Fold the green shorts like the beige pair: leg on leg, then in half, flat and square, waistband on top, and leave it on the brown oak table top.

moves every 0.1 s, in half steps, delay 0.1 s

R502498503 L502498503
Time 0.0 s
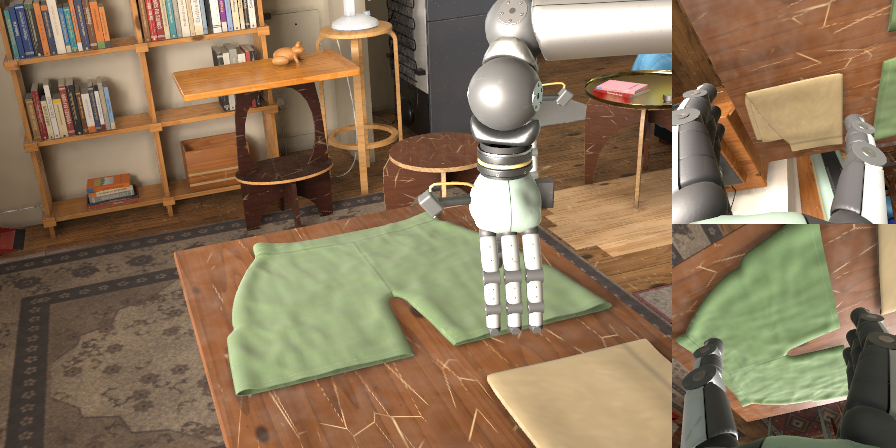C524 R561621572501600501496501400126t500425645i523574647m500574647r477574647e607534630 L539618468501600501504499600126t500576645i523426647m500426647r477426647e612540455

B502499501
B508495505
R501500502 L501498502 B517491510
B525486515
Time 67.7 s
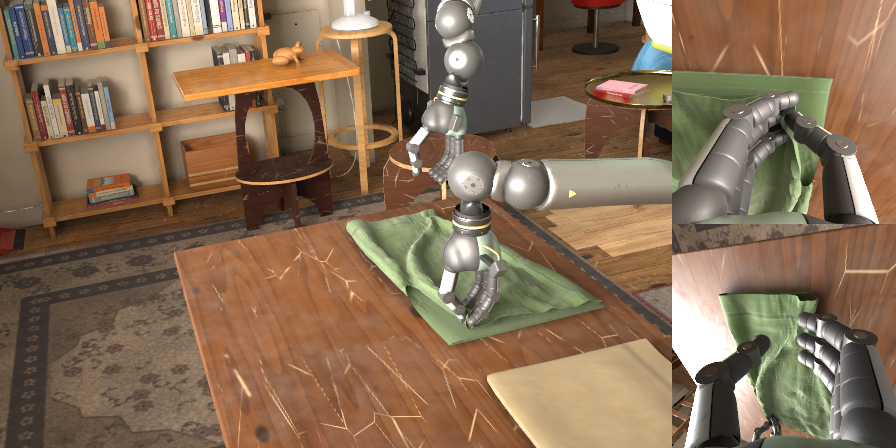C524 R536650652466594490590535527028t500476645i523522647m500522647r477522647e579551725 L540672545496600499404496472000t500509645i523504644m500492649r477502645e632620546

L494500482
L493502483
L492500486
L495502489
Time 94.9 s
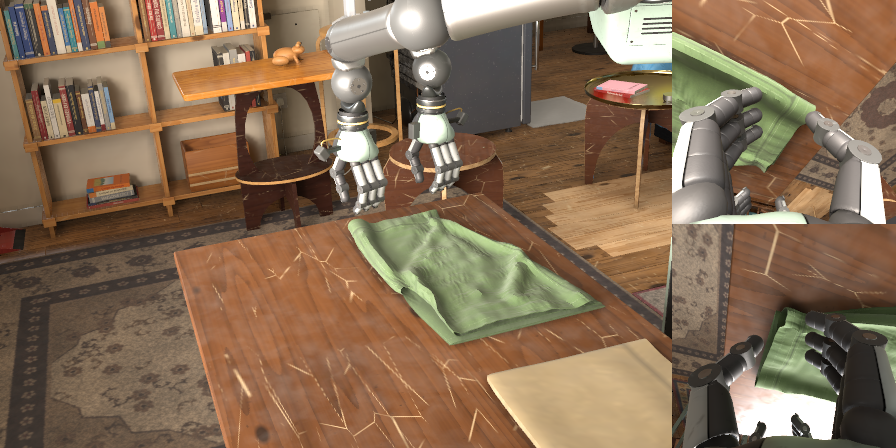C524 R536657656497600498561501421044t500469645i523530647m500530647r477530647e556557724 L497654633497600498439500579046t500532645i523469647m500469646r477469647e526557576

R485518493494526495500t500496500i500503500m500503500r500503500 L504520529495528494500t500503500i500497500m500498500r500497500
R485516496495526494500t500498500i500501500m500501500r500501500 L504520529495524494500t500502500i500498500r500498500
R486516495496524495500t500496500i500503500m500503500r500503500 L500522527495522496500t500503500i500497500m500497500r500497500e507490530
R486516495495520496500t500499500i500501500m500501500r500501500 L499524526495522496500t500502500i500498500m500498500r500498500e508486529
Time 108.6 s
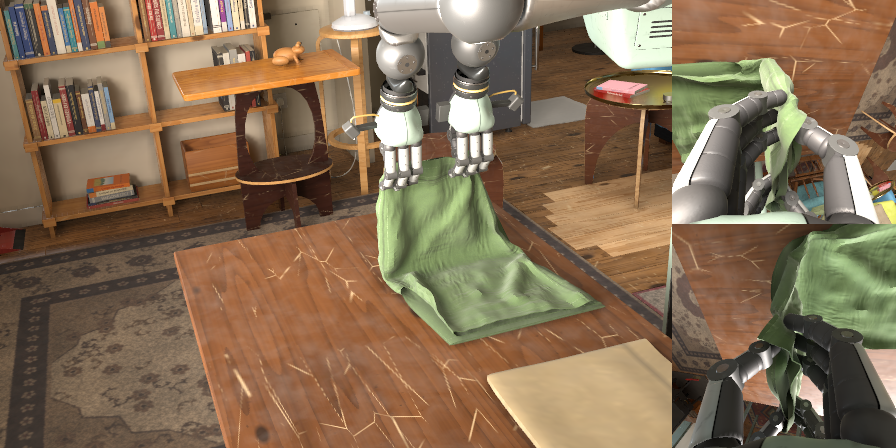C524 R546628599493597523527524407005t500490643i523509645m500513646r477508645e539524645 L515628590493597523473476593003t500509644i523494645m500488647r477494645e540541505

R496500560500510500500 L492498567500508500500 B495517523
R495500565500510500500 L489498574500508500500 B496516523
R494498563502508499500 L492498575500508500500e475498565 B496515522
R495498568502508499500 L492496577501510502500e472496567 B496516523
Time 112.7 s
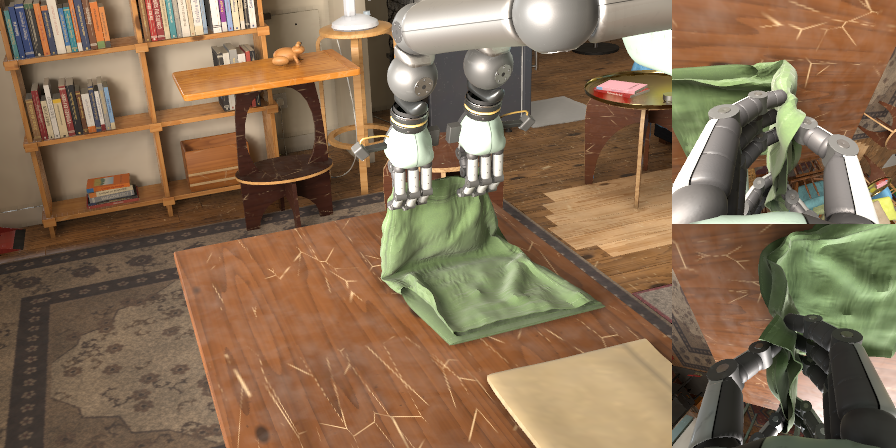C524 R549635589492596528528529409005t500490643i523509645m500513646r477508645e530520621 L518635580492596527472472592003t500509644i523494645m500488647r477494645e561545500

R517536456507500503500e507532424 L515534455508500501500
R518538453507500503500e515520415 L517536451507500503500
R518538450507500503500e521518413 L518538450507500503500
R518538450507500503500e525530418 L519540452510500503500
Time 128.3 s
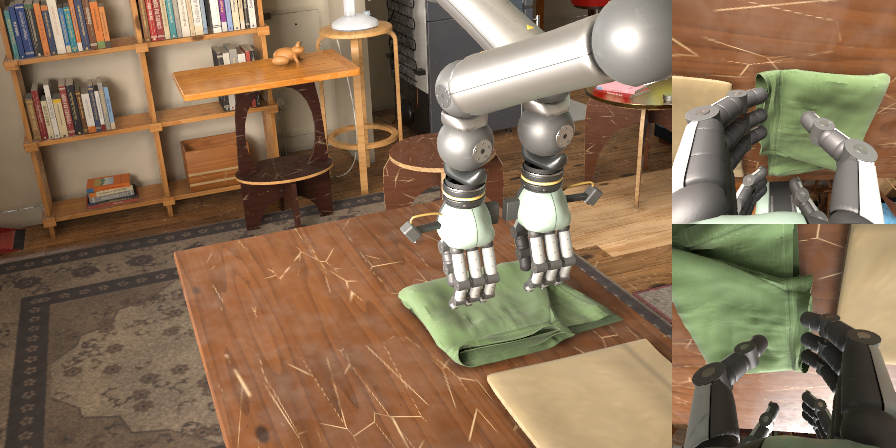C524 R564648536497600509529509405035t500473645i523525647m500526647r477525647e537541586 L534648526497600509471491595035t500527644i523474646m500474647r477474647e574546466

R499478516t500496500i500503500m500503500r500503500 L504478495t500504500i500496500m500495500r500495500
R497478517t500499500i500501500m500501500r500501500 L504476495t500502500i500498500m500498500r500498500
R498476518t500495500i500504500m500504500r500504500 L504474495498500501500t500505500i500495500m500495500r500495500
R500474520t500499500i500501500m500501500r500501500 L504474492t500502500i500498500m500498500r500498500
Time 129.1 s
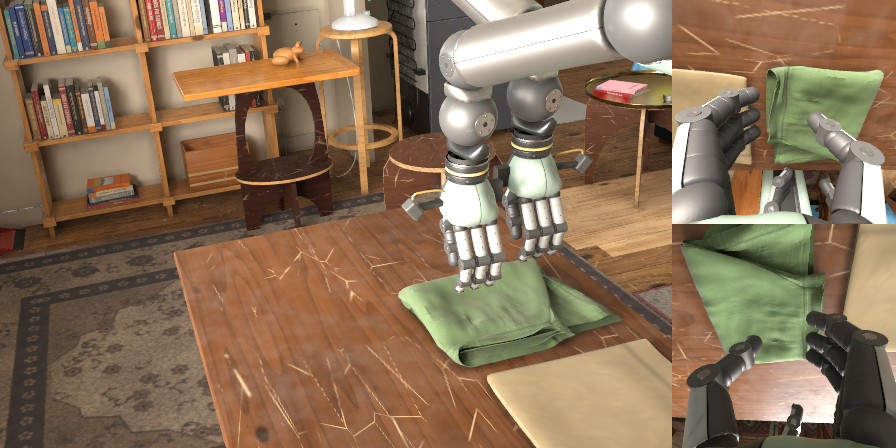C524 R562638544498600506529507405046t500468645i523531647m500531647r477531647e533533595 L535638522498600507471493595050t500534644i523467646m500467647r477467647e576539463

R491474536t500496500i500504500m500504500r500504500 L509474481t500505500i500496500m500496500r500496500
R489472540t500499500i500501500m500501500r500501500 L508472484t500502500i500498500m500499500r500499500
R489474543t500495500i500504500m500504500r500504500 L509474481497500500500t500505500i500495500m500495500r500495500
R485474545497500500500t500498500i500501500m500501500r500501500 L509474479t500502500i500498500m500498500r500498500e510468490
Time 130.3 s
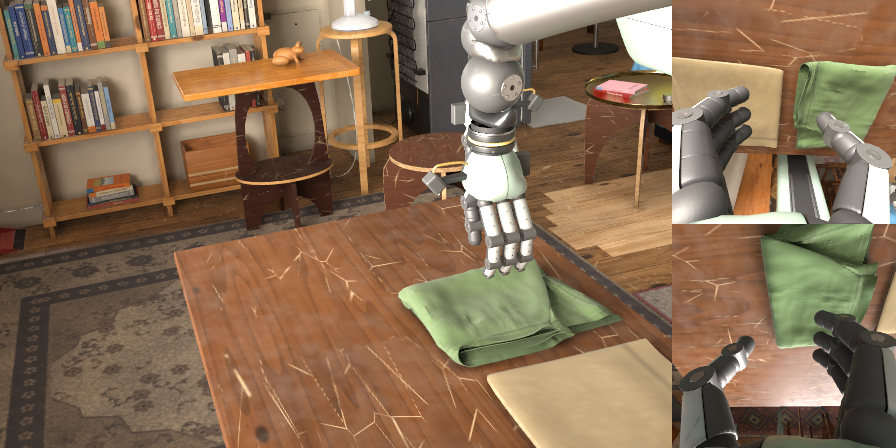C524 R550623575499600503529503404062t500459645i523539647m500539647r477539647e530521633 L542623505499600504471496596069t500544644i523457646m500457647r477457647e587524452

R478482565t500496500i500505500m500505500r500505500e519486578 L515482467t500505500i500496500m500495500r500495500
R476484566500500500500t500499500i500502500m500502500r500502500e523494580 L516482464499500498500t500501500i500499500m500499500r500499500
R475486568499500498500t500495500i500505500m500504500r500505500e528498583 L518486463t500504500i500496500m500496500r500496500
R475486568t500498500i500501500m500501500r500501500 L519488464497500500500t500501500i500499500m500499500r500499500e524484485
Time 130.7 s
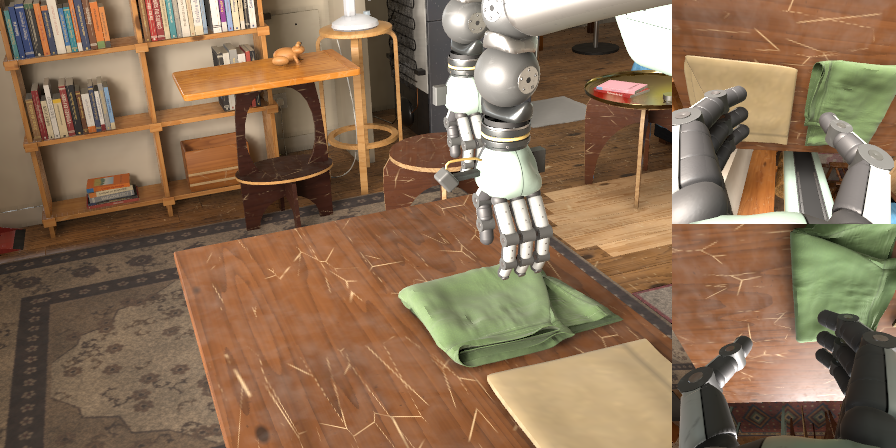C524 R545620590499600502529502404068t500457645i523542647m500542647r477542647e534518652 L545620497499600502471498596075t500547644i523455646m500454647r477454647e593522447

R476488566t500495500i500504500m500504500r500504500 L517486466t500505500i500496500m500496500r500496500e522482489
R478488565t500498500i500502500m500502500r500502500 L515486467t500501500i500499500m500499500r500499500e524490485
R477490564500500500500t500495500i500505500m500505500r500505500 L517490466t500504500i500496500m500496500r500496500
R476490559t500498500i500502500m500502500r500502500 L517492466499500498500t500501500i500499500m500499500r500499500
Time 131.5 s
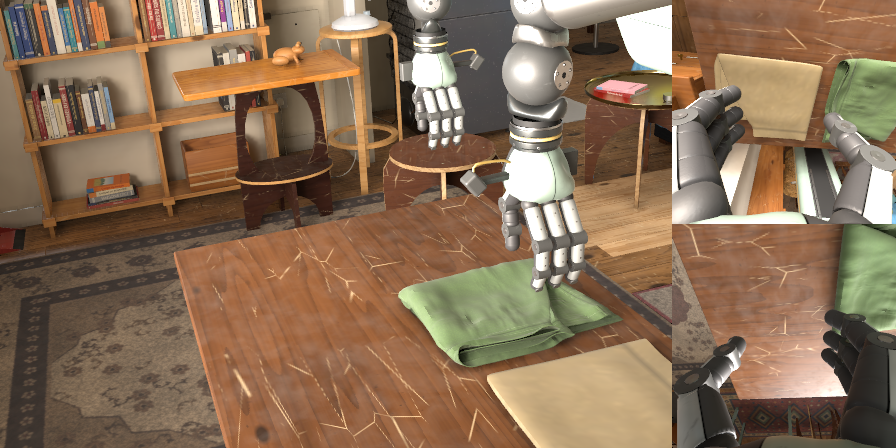C524 R534616616500600500530500404082t500449645i523549647m500549647r477549647e550521682 L551616482500600501471499596085t500552645i523449646m500449647r477449647e605519440

R491496526t500490500i500510500m500510500r500510500 L511496487t500510500i500490500m500490500r500490500
Rt500488499i500511499m500511499r500511499 Lt500512500i500489500m500489500r500489500
R500498500t500488499i500511499m500511499r500511499 Lt500510501i500489500m500489500r500489500
Rt500489500i500511500m500511500r500511500 Lt500511500i500490500m500489499r500489499
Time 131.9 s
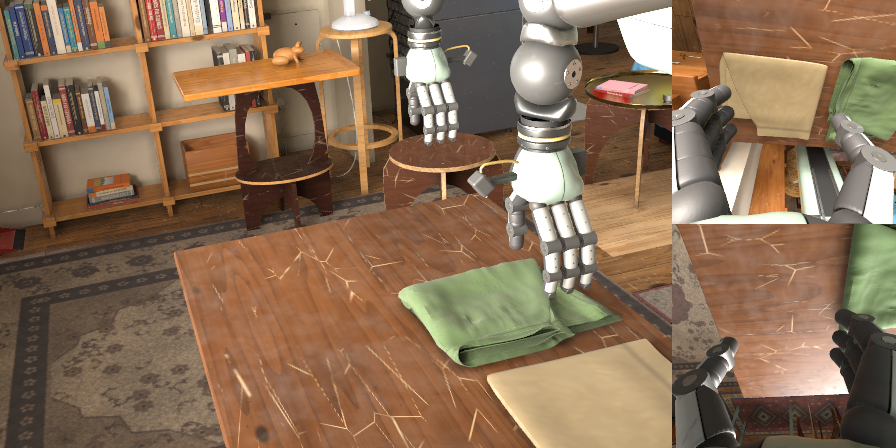C524 R533615620500600500530500404104t500439645i523560647m500561647r477560647e554523687 L552615480500600501471499596107t500563645i523438647m500438647r477438647e608519438

R503498500t500488500i500508500m500511500 Lt500509501i500490500m500491500r500491500
Rt500493501i500508500r500508500 L503498500498500501500m500493500r500493500
R504498499t500495501m500504500 Lt500505500m500497500r500497500
R504498499t500497500 Lt500503499
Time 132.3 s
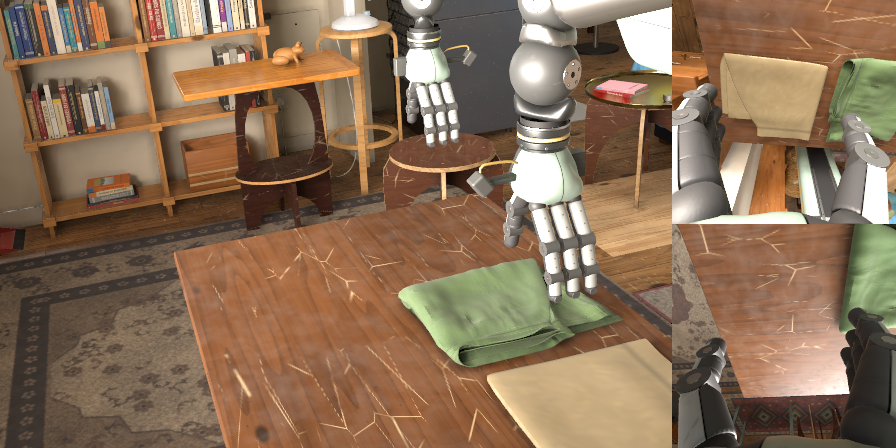C524 R533615620500600500529500404126t500427645i523573647m500573646r477573647e554523687 L552615480500600500471500596126t500573646i523426647m500426647r477426647e607519438

hold
hold
hold
hold
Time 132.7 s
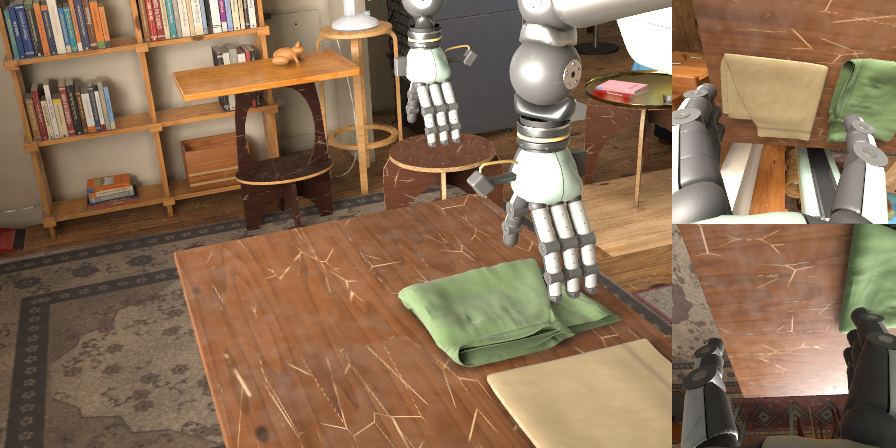C524 R533615620500600500530500404126t500425645i523574647m500574647r477574647e554523687 L552615480500600500471500596126t500575645i523426647m500426647r477426647e607519438

hold
hold
hold
hold
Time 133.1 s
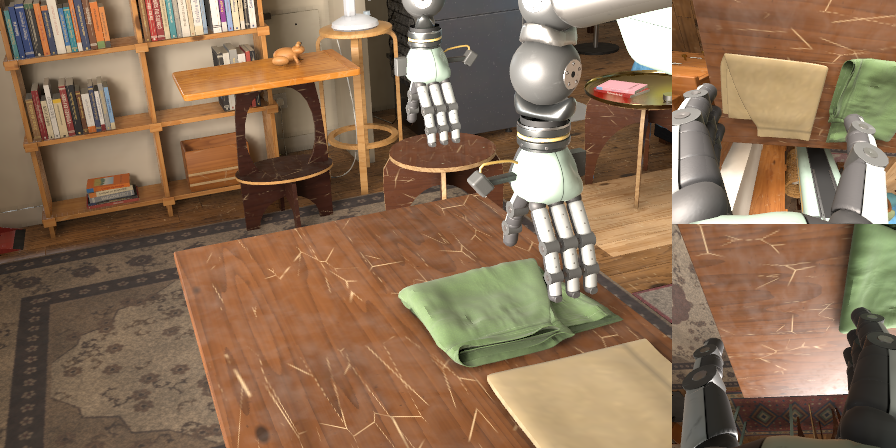C524 R533615620500600500530500404126t500424645i523574647m500574647r477574647e554523687 L552615480500600500471500596126t500575645i523426647m500426647r477426647e607519438

done
